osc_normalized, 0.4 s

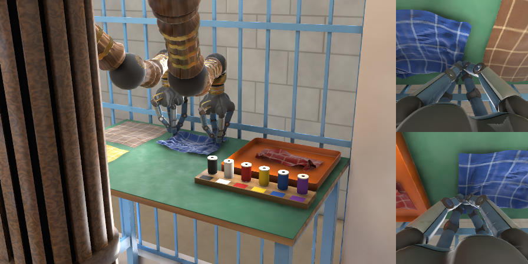R 773 47 25, 6 0 -100, 70 72 5, 4, tips 0 -6 181, 6 5 176, 0 18 173, -7 5 182. L 784 262 26, 7 0 -100, -71 70 -5, 3, tips 0 10 182, 8 0 183, -1 -12 180, -7 0 183. Base. Camera -643 -751 618, 80 50 -33, 52 -85 -2

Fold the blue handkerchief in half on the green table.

[-0.001, -0.005, 0.051, -0.001, -0.024, 0.002, 1.00, 0.000, 0.000, 0.000, 0.000, 0.000, 0.000, 0.000, 0.000, 0.000, 0.000, 0.000, 0.000, -0.007, -0.003, 0.055, 0.008, -0.033, 0.000, 1.00, 0.000, 0.000, 0.000, 0.000, 0.000, 0.000, 0.000, 0.000, 0.000, 0.000, 0.000, 0.000, 0.000, 0.000, 0.000]
